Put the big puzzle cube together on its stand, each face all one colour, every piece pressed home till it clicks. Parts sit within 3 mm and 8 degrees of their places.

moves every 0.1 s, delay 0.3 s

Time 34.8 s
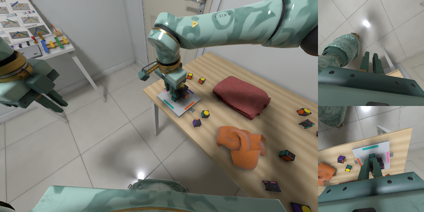C555 R506583327513598511435500576012e569516301 L420571295500600500511500599012e363541259 E503556

hold
R504509502
R506518505
R504522504
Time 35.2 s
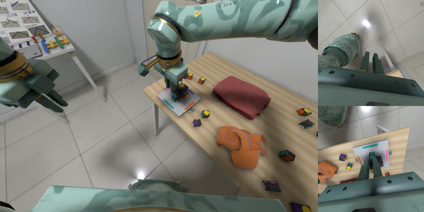C555 R506582327513598511435500576012e569516300 L420571295500600500511500599012e363541259 E503556

R501522501
R500523499
R500523499
R500523499
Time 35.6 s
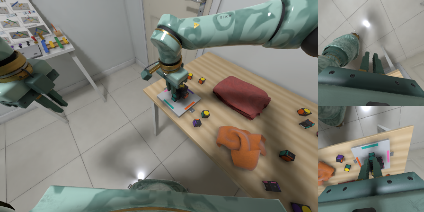C555 R508590329513598511435500576012e569521302 L420571295500600500511500599012e363541259 E503556

R500522500
R502520501e501517502
R503517502
R505509503
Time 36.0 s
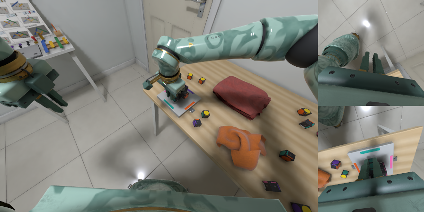C555 R508600329514598511435501576012e569527303 L420571295500600500511500599012e363541259 E503556

R506502504
R508500506
R509500507
R509499508
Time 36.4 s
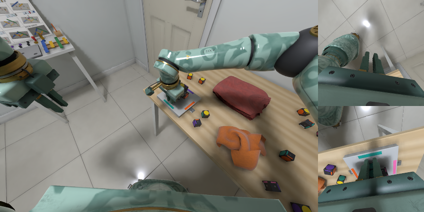C555 R510606330513598511435500576012e570531303 L420571295500600500511500599012e363541259 E503556

R509500508
R509500508
R508500507
R500499500
